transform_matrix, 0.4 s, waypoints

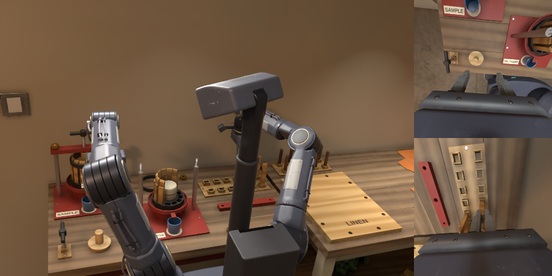R 581 -262 111, -1 0 -100, 100 0 -1, 7. L 331 284 212, 0 0 -100, -1 -100 0, 62. Base. Camera -809 387 988, 83 -30 -46, -31 -95 7
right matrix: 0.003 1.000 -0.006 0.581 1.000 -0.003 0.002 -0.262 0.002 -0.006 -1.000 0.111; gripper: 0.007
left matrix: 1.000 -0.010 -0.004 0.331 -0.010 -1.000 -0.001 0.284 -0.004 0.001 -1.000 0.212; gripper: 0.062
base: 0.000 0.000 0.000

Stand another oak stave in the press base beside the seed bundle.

right matrix: 0.038 0.999 0.001 0.563 0.999 -0.038 0.013 -0.222 0.013 0.000 -1.000 0.160; gripper: 0.000
left matrix: 1.000 -0.010 -0.004 0.331 -0.010 -1.000 -0.002 0.284 -0.004 0.003 -1.000 0.212
